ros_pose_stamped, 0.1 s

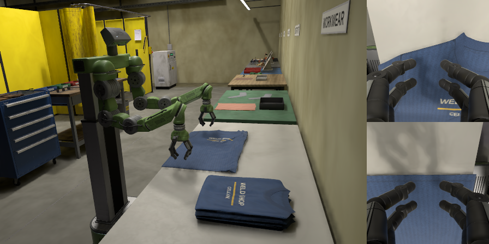R 527 -279 867, 0 0 -100, -100 2 0, 38, tips 18 -27 146, 18 27 147, -18 27 146, -18 -27 146. L 553 314 868, 0 0 -100, 100 -3 0, 38, tips 18 27 146, 18 -27 146, -18 -27 147, -18 28 146. Base. Camera 932 -1580 1448, -27 92 -28, 96 27 -5
right_pose: {position: {x: 0.5265, y: -0.2791, z: 0.8668}, orientation: {x: -0.702, y: 0.713, z: -0.002, w: 0.001}}
right_gripper: {position: 0.0378}
right_thumb: {thumb_x: 0.0184, thumb_y: -0.0271, thumb_z: 0.1465}
right_index: {index_x: 0.0184, index_y: 0.0267, index_z: 0.1468}
right_middle: {middle_x: -0.0184, middle_y: 0.0274, middle_z: 0.1462}
right_ring: {ring_x: -0.0184, ring_y: -0.0273, ring_z: 0.1463}
left_pose: {position: {x: 0.5534, y: 0.3143, z: 0.8678}, orientation: {x: 0.719, y: 0.695, z: 0.001, w: 0.000}}
left_gripper: {position: 0.0381}
left_thumb: {thumb_x: 0.0182, thumb_y: 0.0273, thumb_z: 0.1462}
left_index: {index_x: 0.0184, index_y: -0.0269, index_z: 0.1465}
left_middle: {middle_x: -0.0184, middle_y: -0.0271, middle_z: 0.1465}
left_ring: {ring_x: -0.0184, ring_y: 0.0276, ring_z: 0.1462}
base: {forward: 0.0000, left: 0.0000, turn_left: 0.000}

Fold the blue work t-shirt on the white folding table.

right_pose: {position: {x: 0.5275, y: -0.2771, z: 0.8600}, orientation: {x: -0.698, y: 0.716, z: -0.002, w: 0.001}}
right_gripper: {position: 0.0379}
right_thumb: {thumb_x: 0.0184, thumb_y: -0.0274, thumb_z: 0.1464}
right_index: {index_x: 0.0184, index_y: 0.0268, index_z: 0.1468}
right_middle: {middle_x: -0.0184, middle_y: 0.0272, middle_z: 0.1462}
left_pose: {position: {x: 0.5586, y: 0.3146, z: 0.8600}, orientation: {x: 0.728, y: 0.686, z: 0.001, w: 0.000}}
left_gripper: {position: 0.0380}
left_thumb: {thumb_x: 0.0181, thumb_y: 0.0271, thumb_z: 0.1462}
left_index: {index_x: 0.0184, index_y: -0.0268, index_z: 0.1465}
left_middle: {middle_x: -0.0184, middle_y: -0.0267, middle_z: 0.1466}
left_ring: {ring_x: -0.0184, ring_y: 0.0280, ring_z: 0.1461}
base: {forward: -0.0001, left: 0.0000, turn_left: 0.000}
